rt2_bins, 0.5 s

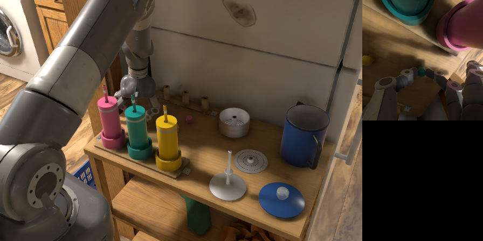R 611 295 36, -5 7 -100, -53 85 9, 14, tips 0 -22 175, 30 111 168, 0 15 177, -30 112 167. Base. Camera -95 -447 823, 61 48 -62, 60 -80 -3

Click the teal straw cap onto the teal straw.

0 113 126 195 128 128 128 255 128 128 128 128 127 129 128 128 128 128 119 133 128 128 128
